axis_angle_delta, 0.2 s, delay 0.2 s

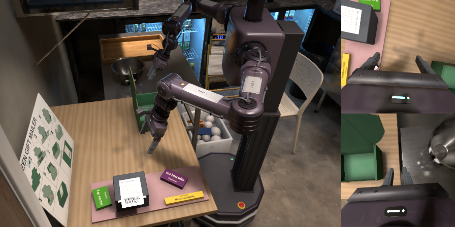R 494 -132 125, 49 14 -86, 26 -97 -1, 24. L 477 350 131, 37 12 -92, 34 -94 1, 103. Base. Camera 395 1137 955, -1 -76 -65, -100 -1 3

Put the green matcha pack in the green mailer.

right position: -0.2 -0.2 0.1; rotation: -0.62 -0.78 0.00 0.5
left position: 5.1 6.5 -0.1; rotation: -0.10 0.79 0.61 3.2
base: 0.0 0.0 0.0
